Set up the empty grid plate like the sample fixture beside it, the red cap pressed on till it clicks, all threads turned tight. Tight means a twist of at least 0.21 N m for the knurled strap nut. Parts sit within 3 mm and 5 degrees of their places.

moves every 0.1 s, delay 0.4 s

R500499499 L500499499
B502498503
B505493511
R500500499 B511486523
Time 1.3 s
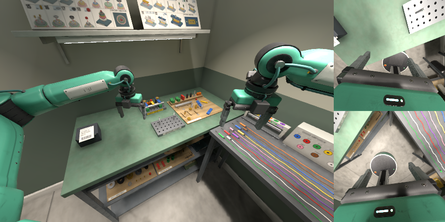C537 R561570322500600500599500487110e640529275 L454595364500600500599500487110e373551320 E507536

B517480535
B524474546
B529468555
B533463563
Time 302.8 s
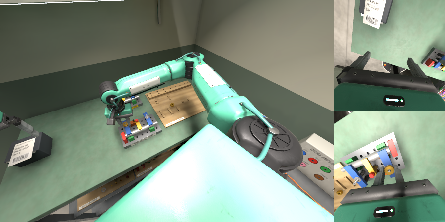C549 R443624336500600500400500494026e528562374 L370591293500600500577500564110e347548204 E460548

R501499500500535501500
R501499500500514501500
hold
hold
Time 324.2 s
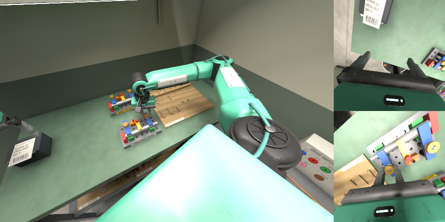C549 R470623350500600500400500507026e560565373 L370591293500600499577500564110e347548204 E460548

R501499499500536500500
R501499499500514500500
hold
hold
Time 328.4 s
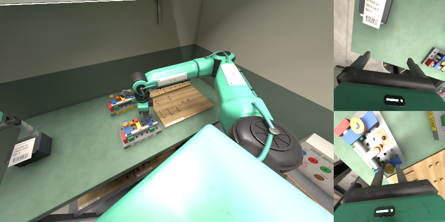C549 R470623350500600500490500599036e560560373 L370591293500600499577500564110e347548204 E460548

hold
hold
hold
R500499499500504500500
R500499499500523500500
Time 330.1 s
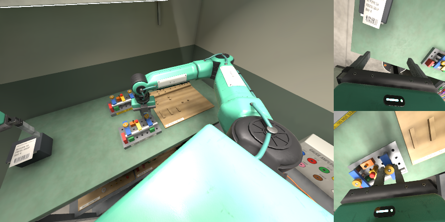C549 R470624350500600500600500500027e560563373 L370592293500600500577500564110e347549204 E460548

R501499500501558500500
R501499500501558500500
R501499500501558500500e498503500
R501499499501558500500
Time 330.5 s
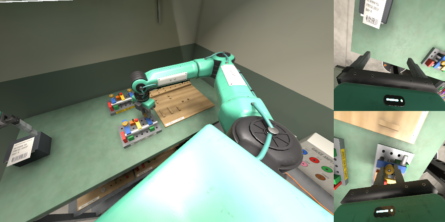C549 R470622350500600500566500425027e560561373 L370589293500600499577500564110e347547204 E460548

R501499499501558500500
R501499499501558500500e498502500
R501499499501558500500
R501499499501558500500e497501500
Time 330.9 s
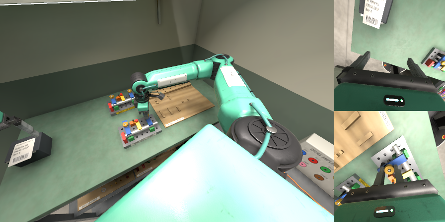C549 R470624350500600499489499401027e560564373 L370591293500600500577500564110e347548204 E460548

R501499499501558500500
R501499499501558500500
R501499499500558500500e497501500
R501499499500558500500
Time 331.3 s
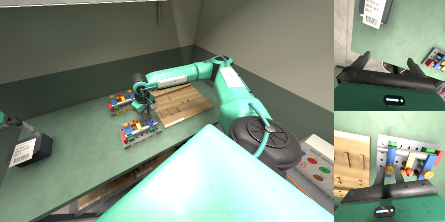C549 R470625350500600499419499442027e560566373 L370592293500600500577500564110e347549204 E460548

R501499499500558500500
R501499499500558500500
R501499499500555500500e497502500
R501499499500535500500
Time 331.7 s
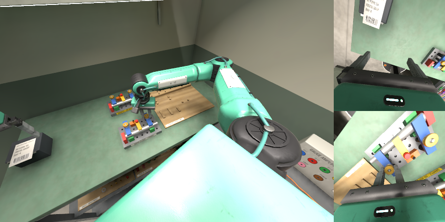C549 R470624350500600500402500521027e560566373 L370591293500600499577500564110e347548204 E460548

R501499499500514500500
hold
hold
R500499499500476500510
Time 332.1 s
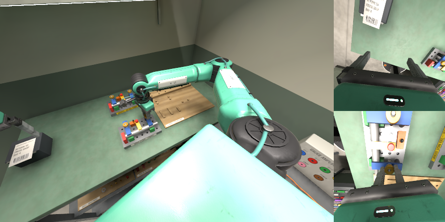C549 R470624350500600500446500584027e560567373 L370591293500600499577500564110e347548204 E460548

R501499499500453500509
R501499499500443500500e499495501
R501499500500442500500
R500499500500442500500
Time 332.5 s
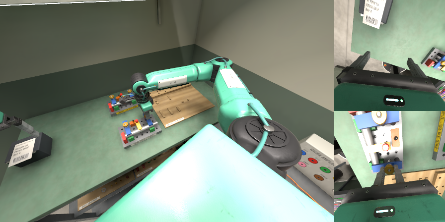C549 R470624350500600500448500586027e560567373 L370591293500600499577500564110e347548204 E460548

R500499499500442500500
R501500499500442500500
R501499499500442500500e497497500
R501499499500442500500
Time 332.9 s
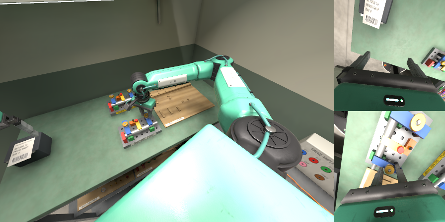C549 R470623350500600500402500521036e560564373 L370590293500600499577500564110e347548204 E460548

R500499499500442500500
R501500499500442500500e497497500
R501499499500442500500
R501499499500442500500
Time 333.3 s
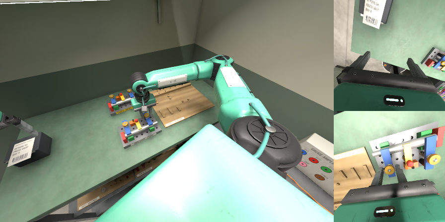C549 R470623350500600500419500441036e560564373 L370590293500600500577500564110e347548204 E460548

R501500499500442500500
R500499500500442500500
R500499500500442500500e499495501
R500499499500442500500
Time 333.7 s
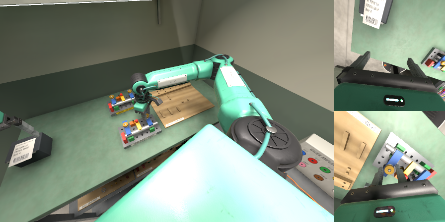C549 R470624350500600500490500401036e560564373 L370591293500600500577500564110e347548204 E460548

R501499499500442500500
R501498499500442500500
R501499499500442500500
R500499499500441499500e497496501
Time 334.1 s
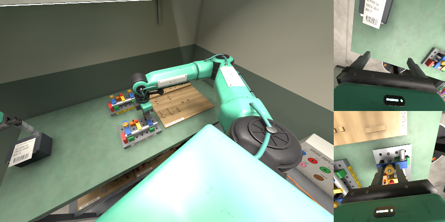C549 R470623350500600500567500426036e560561373 L370590293500600499577500564110e347548204 E460548

R500499500500441499500
R500499500500442500500
R501500499500442500500
R501499499500442500500e498498500
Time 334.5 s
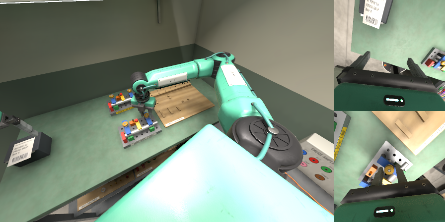C549 R470623350500600500600500501036e559561373 L370590293500600499577500564110e347548204 E460548

R501499499500442500500
R501500499500442500500
R501501499500446499500
R501499499500465500500
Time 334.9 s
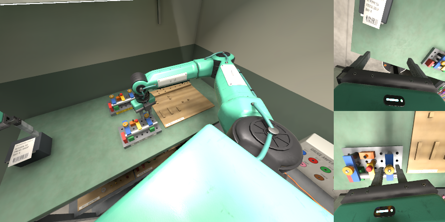C549 R470623350500600500566500575036e559561373 L370591293500600499577500564110e347548204 E460548

hold
R501499499500498500500
hold
R500499499500500500464
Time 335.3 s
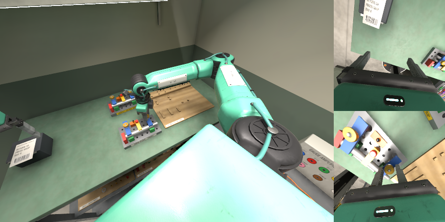C549 R470625350500600500494500600036e559562373 L370592293500600499577500564110e347549204 E460548

hold
hold
hold
R501499499500504500500
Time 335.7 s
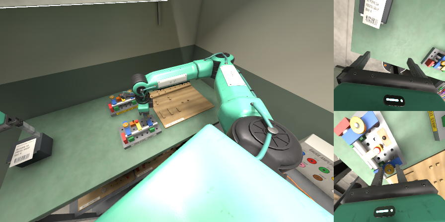C549 R470625350500600500489500599034e559562373 L370592293500600500577500564110e347549204 E460548

R501499499500524500500
R501499499500545500500
R501499499500555500500
R500499500500558500500e497502500
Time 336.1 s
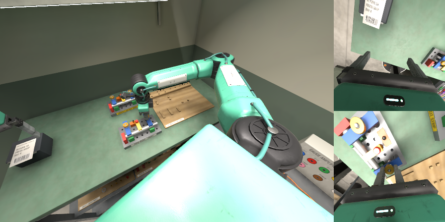C549 R470625350500600500490500600026e560562373 L370592293500600499577500564110e347549204 E460548

R500499500501558500500
R501499500501558500500
R501499500501558500500e498503500
R501499500500559500500
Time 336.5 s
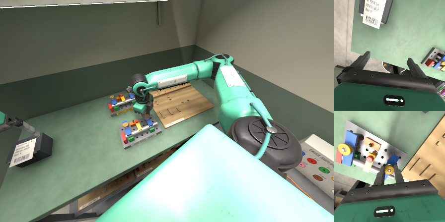C549 R470625350500600499559500581026e560563373 L370592293500600500577500564110e347549204 E460548

R501499500500559500500
R501499500501558500500e497502500
R501499500501558500500
R501499500501558500500
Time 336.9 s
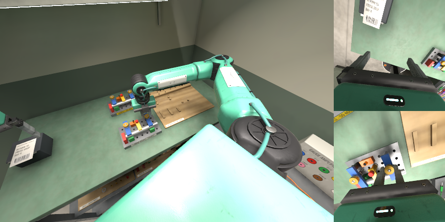C549 R470625350500600500599500510026e560564373 L370592293500600499577500564110e347549204 E460548

R501499500501558501500e500501500
R501499499501558501500
R501499499501558500500
R501499499500558500500
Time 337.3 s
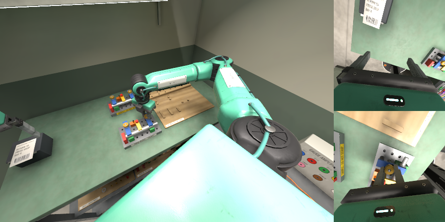C549 R470625350500600500574499433026e560566373 L370592293500600500577500564110e347549204 E460548

R501499499500559500500e499502500
R501499499501558500500
R501499499501558500500
R501499499500558500500
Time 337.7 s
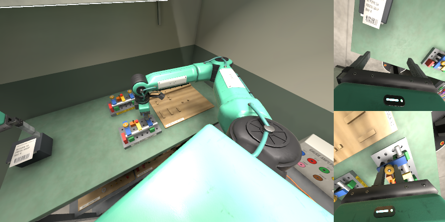C549 R470625350500600500500500400026e560567373 L370592293500600499577500564110e347549204 E460548

R501499499500558500500e498502500
R501499499500558500500
R501499499501559500500
R501499499501559500500
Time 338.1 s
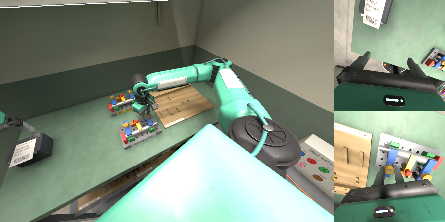C549 R470625350500600500425500434026e560568373 L370592293500600499577500564110e347549204 E460548

R501499499500558500500e498502500
R501499499500558500500
R501499499500558500500
R501499499500554500500
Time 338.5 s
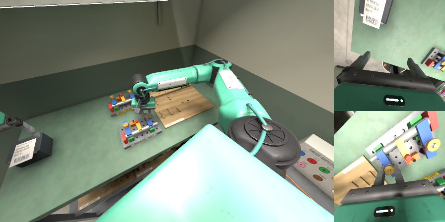C549 R470625350500600500401500512026e560569373 L370592293500600499577500564110e347549204 E460548

R501499499500535500500
hold
hold
hold
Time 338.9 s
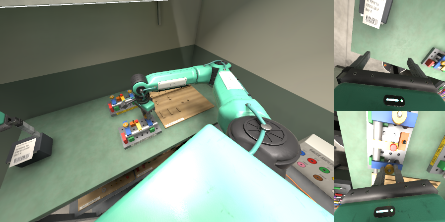C549 R470625350500600500440500580026e560571372 L370592293500600499577500564110e347548204 E460548

R501499499500477500510e500496501
R501499499500454500500
R500499499500443500500
R500500499500442500500
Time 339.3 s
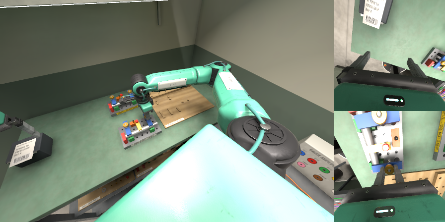C549 R470625350500600500450501587026e560571372 L370592293500600500577500564110e347548204 E460548

R500500500500442500500e499495501
R501499500500442500500
R501498499500442500500
R501499499500442500500
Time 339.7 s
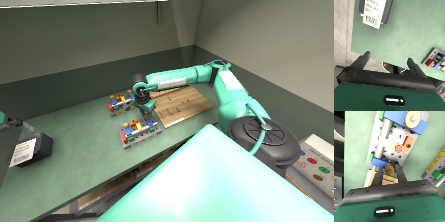C549 R470625350500600500405500531036e560570373 L370592293500600500577500564110e347548204 E460548

R501499499500442500500
R501499499500442500500e500494501
R500499499500442500500
R500499499500442500500
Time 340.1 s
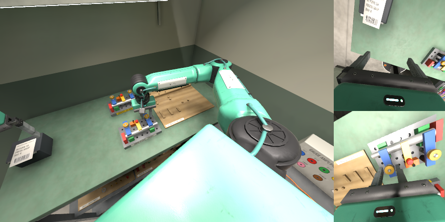C549 R470625350500600500413500450036e560568373 L370592293500600499577500564110e347549204 E460548

R500499499499442500500
R501499500499442500500
R501499500500442500500e497497500
R501500499500442500500
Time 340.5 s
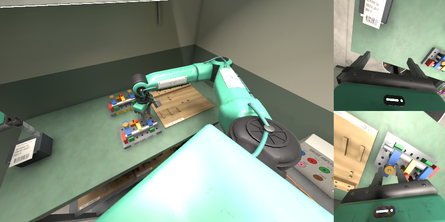C549 R470625350500600500479500402036e560566373 L370592293500600499577500564110e347548204 E460548

R500499499500442500500
R501500499500442500500
R501499499500442500500e499494501
R501499499500442500500
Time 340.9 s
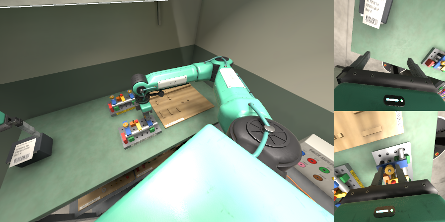C549 R470625350500600500559500419036e560566373 L370592293500600500577500564110e347549204 E460548

R500498500500442500500
R500499499500442500500
R501500499500442500500
R501500499500442500500e497497500
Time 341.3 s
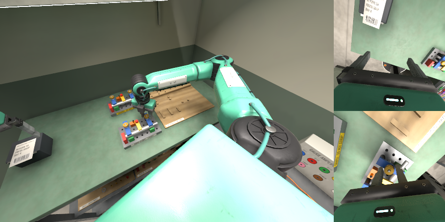C549 R470625350500600500599500489036e560563373 L370592293500600499577500564110e347548204 E460548

R501499499500442499500
R500499499500442500500
R500499499500442500500
R501499500500446500500
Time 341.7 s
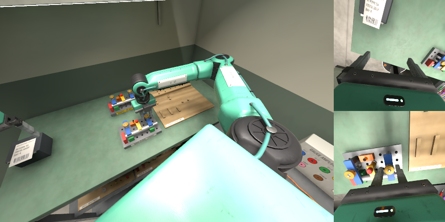C549 R470625350500600500574500567036e560563373 L370592293500600499577500564110e347548204 E460548

R501499500500465500500e497496500
hold
hold
hold
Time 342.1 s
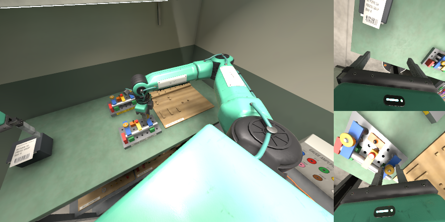C549 R470625350500600500502500600036e560563373 L370592293500600499577500564110e347549204 E460548

R501499499500500500464
hold
hold
hold
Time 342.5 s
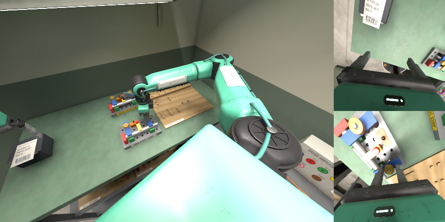C549 R470627350500600500490500600036e560563373 L370593293500600499577500564110e347549204 E460548

R500499499501504500500
R500499499501523500500
R500499499500544500500
R501499499500556501500
R501499499500558501500e501501500
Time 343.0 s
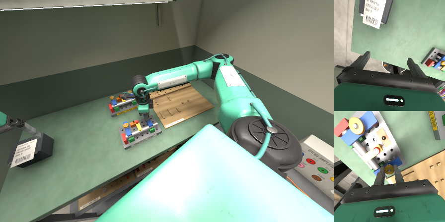C549 R470627350500600499491501600026e559563373 L370593293500600500577500564110e347549204 E460548

R501499499500558500500
R501499499500558500500
R501499499500558500500
R501499499500558500500
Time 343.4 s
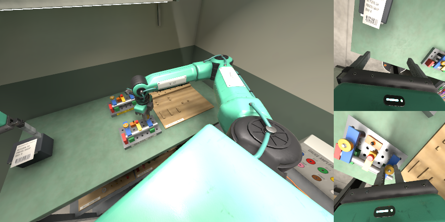C549 R470627350500600500551500586025e560564373 L370593293500600499577500564110e347549204 E460548

R501499499501558500500e498502500
R501499499501558500500
R501499499501558500500
R501499499500558500500
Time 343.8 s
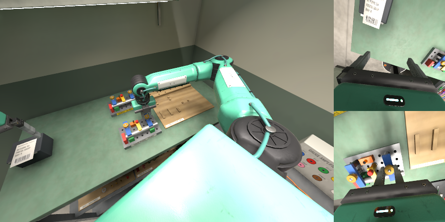C549 R470626350500600500598500520025e560565373 L370593293500600500577500564110e347549204 E460548

R501499499500558500500e499502500
R501499499501558500500
R501499499501559500500
R501499499501558500500
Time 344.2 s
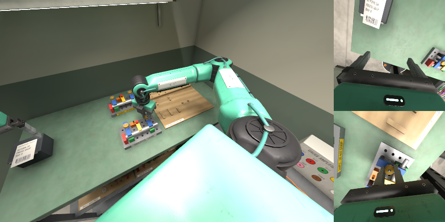C549 R470627350500600500580500441025e560567373 L370593293500600499577500564110e347549204 E460548

R501499499501558500500e498503500
R501499499501558500500
R501499499501558500500
R501499499501558500500e498503500
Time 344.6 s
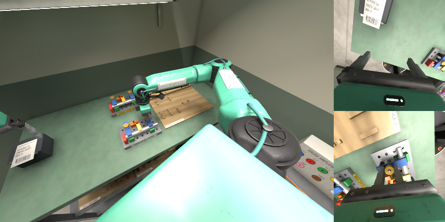C549 R470627350500600500509499400025e560569373 L370594293500600499577500564110e347549204 E460548

R501499499501558500500
R501499499501558500500
R501499500501558500500e499503500
R501499499501558500500
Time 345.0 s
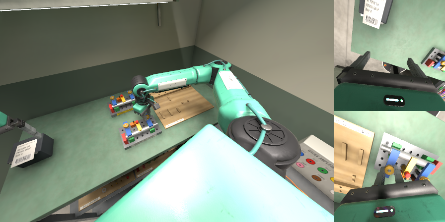C549 R470627350500600499432499426025e560570372 L370594293500600499577500564110e347549203 E460548

R501499499501558500500
R501499499500559500500
R501499499500559500500e497501500
R501499499500554500500
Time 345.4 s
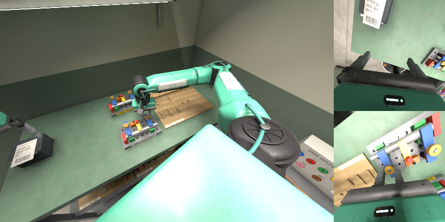C549 R470627350500600499400500501025e560571372 L370593293500600500577500564110e347549204 E460548

R501499499500534500500
R501499499500514500500
hold
hold
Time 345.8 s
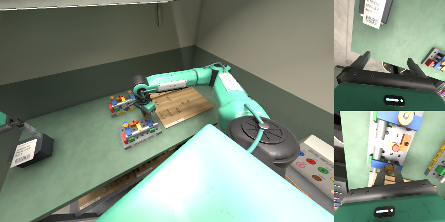C549 R470627350500600500434500575025e560572372 L370593293500600499577500564110e347549204 E460548

R501499499500476500511
R501499499500453500500
R501499500500443500500
R500499500500442500500
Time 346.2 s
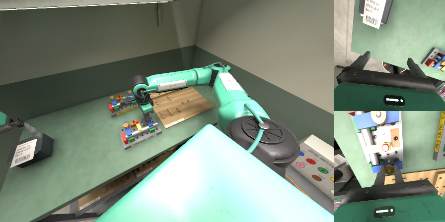C549 R470627350500600500451500587025e560573372 L370593293500600499577500564110e347549204 E460548

R500499499500442500500e497494501
R500499499500442500500
R501499499500442500500
R501500499500442500500
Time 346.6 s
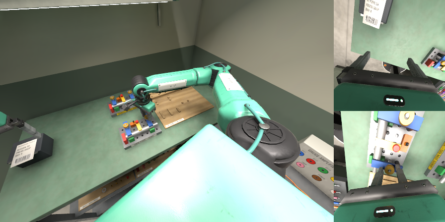C549 R470627350500600500409500541036e560572372 L370593293500600500577500564110e347549204 E460548

R501499499500442500500
R501499500500442500500e498494501
R501499500500442500500
R500499499500442500500
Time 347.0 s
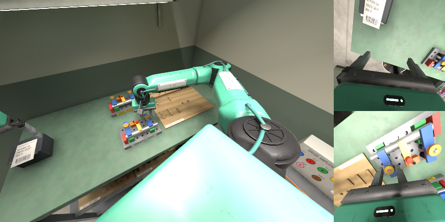C549 R470627350500600499408500460036e560571373 L370593293500600499577500564110e347549204 E460548

R500499499500442500500
R500499499500441500500
R501499499500441500500e500494501
R501499499500442500500
